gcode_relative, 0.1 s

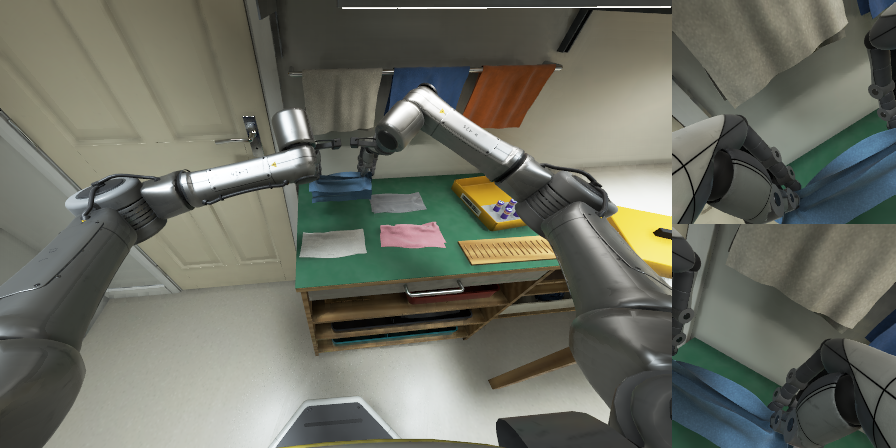R 731 -130 179, 10 10 -99, 99 -1 10, 0, tips 19 50 132, 26 59 136, 5 59 135, -11 52 132. L 729 18 179, 11 -10 -99, -99 -2 -11, 0, tips 18 -46 134, 25 -58 136, 6 -56 136, -12 -51 132. Base. Head -4 45. Camera 138 -6 564, 70 -4 -72, -6 -100 0

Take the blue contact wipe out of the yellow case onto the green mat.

T1 G91 G1 X-2.7 Y6.2 Z-7.7
T2 G91 G1 X-3.1 Y5.7 Z-7.4 A-0.2 B0.3 C0.5 S0.0
T2 M100 (thumb) 1.0 -1.6 -0.2
